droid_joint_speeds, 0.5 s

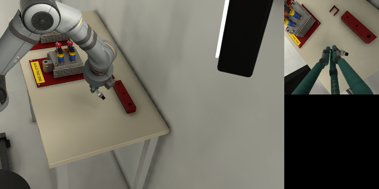R joints 48 -44 29 112 26 50 46, 530 -19 964, 8 42 -90, 100 -8 5, 10. Torso joints 781. Base. Camera 224 -830 1808, 40 59 -70, 89 -42 15

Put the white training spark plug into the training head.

[0.40, -0.57, 0.08, 0.52, 1.35, 0.36, -0.86, 1.00, 0.001, 0.000, 0.000, 0.000]
